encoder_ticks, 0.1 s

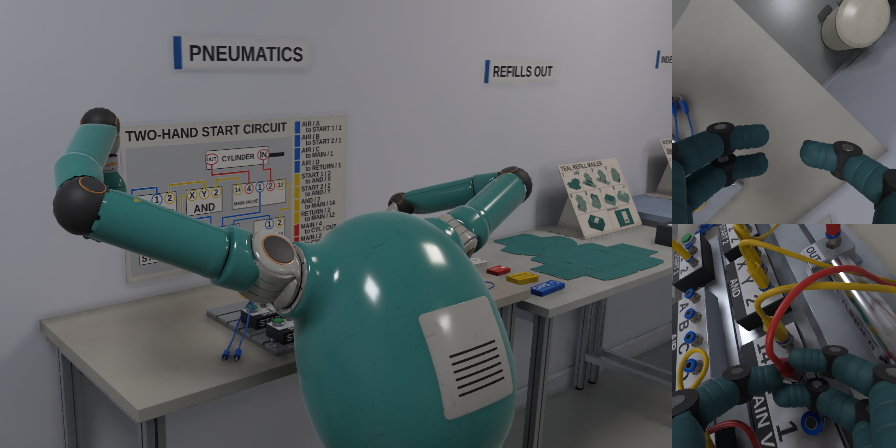R joints 58 108 -42 119 148 -56 34, 390 -244 922, -3 72 -70, 92 -25 -30, 0, tips 0 -9 129, 12 11 131, -12 0 125. L joints 155 98 -104 100 -64 107 72, 430 380 1099, -1 0 -100, 78 63 -1, 21, tips 0 20 130, 12 -18 130, -12 -18 131. Torso joints 392. Base. Camera -955 918 1489, 75 -62 -24, -63 -78 2
2703,3282,1574,3406,3728,1407,2436,0,0,-9,129,12,11,131,-12,0,125,3811,3166,869,3186,1320,3270,2872,21,0,20,130,12,-18,130,-12,-18,131,392,0,0,2048

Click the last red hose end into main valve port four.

2704,3287,1576,3403,3734,1401,2433,0,0,-9,127,12,9,128,-12,11,129,3794,3163,873,3222,1341,3266,2828,21,0,20,130,12,-18,130,-12,-18,130,392,0,0,2048
